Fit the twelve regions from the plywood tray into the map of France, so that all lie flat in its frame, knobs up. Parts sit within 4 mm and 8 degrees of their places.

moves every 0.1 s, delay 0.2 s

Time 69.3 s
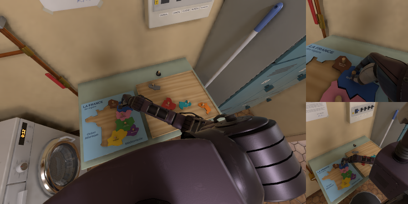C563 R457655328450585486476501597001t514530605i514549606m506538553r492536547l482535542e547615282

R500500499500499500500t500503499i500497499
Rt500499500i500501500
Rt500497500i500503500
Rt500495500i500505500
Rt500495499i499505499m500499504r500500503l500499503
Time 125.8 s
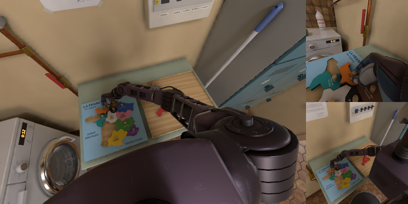C563 R432652323466580451418500557002t513529604i514549604m506538553r491536547l481535542e524600304

R501499498500499500500
Rt499507498i501493498
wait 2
R499501499500497499500
R499501499500494499500
R499502499500495500500
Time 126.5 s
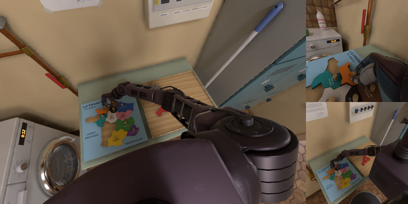C563 R433652323466580451417500556002t512529604i514549605m506538553r491536547l481535542e524599304

R500502499
R500504499
R500505499
R500504499
R500502500t502507498
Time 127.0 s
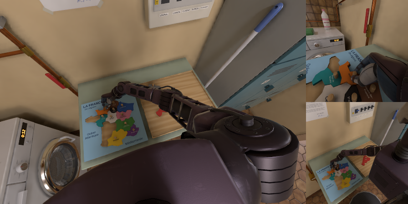C563 R433654323469580449414500551002t512529604i514550605m506538553r491536547l481535542e522599304

R500501500
hold
hold
hold
R500500499500502500500
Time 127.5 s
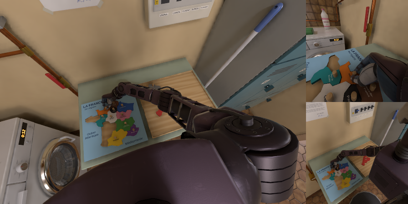C563 R433655323469580449414500551002t513529604i514549605m506538553r491536547l481535542e521599304

R500500499500503500500
hold
R500500499500502500500t500506498i501495498
Rt500502500i500498500
Rt500499500i500501500
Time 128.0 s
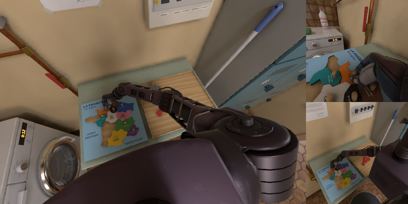C563 R433655323468580449416500554002t513529604i514549605m506538553r491536547l481535542e522600303

Rt500497500i500503500
hold
Ri500501500
R499498499t500496500i499503500m500499503r500500501l500500501
R499493499t500496500i499504500m500500505r500498505l501498504
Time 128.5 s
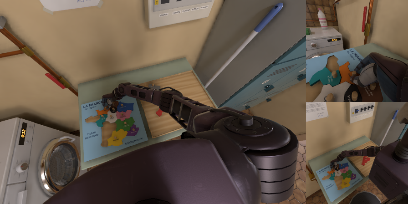C563 R433655323467580450416500555006t513527604i514552605m506538553r491536547l481535542e523600303

R501487500m500499503r500499504l500499503e508494509
R507478503500502500500t500498500m500498504r500497504l501498505e519493513
R516474508500506499500m500499504r500498503
R533481516500511499500m499500504l501499503
R547492523501516500500r500500502
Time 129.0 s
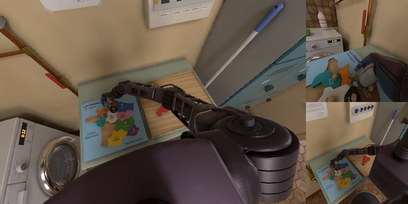C563 R435648325466580451418500557011t513522604i513556605m506536558r491533552l482533547e531597308

R555498526501518500500m500500502l500500501
R557499527500519500500l500500501
R557500528500520500500r500501501
R555500528500519500500
R555500528500519500500
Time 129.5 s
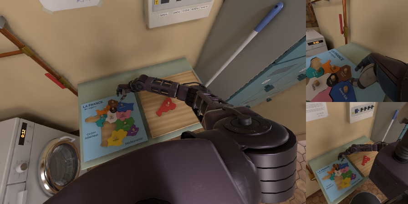C563 R458644337455581463436500577012t513522604i513557605m505536562r491533554l482532549e553598307

R556500528500519500500
R556500528500519500500
R554501526500519500500
R548502523500517499500
R539503520501514499500e517494492
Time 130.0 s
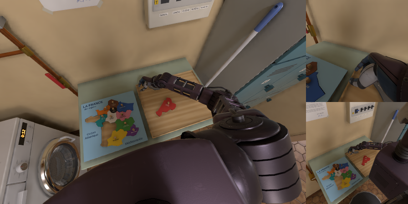C563 R491644354444581483471500596012t513522604i513557605m506536562r492534555l482532550e576596298

R529505515501511500500
R520507510500508500500
R511507506
R505507503500502499500
R501505500
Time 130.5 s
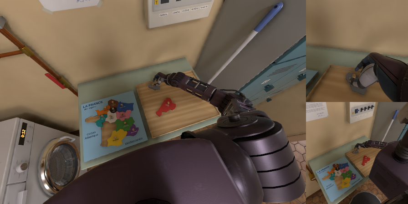C563 R508646363441581495491500600012t513522604i513557605m506536562r492534555l482532550e581594295

R500502499
hold
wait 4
R498499499
hold
hold
